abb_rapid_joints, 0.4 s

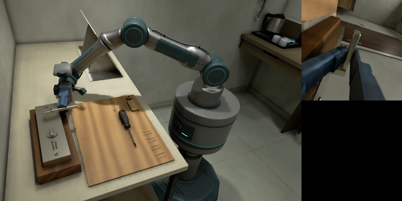R joints 38 64 70 84 98 -44, 683 -198 115, 46 89 3, -1 -3 100, 11. Torso joints 93. Base. Camera 881 483 658, -56 -58 -59, -77 63 11
MoveAbsJ [37.8,63.6,70.5,83.8,98.5,-44.4], vmax, fine, tool0;
g_MoveTo 10.8;
Set_torso [93.5];
Set_base [0.0,0.0,0.0];

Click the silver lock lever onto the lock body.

MoveAbsJ [37.8,63.7,70.6,84.2,98.8,-45.0], vmax, fine, tool0;
g_MoveTo 25.9;
Set_base [0.0,0.1,0.0];
